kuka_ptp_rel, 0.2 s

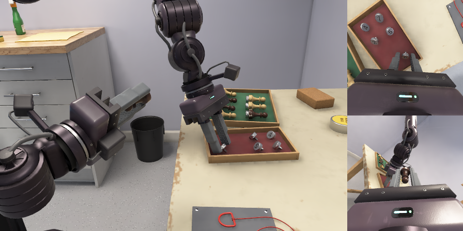R joints 69 12 -108 77 27 35 -161, 452 238 184, -15 98 16, 53 -6 85, 26. L joints -43 110 11 110 -36 -13 -54, 481 423 24, 40 8 -91, 13 -99 -3, 29. Torso joints 690. Camera 803 -10 350, -67 61 -43, 69 72 -5

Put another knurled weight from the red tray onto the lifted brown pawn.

R: GRIP(0.0)
L: PTP_REL {A1 -1.40, A2 1.01, A3 0.77, A4 -0.62, A5 0.28, A6 0.59, A7 0.63}
L: GRIP(0.0)
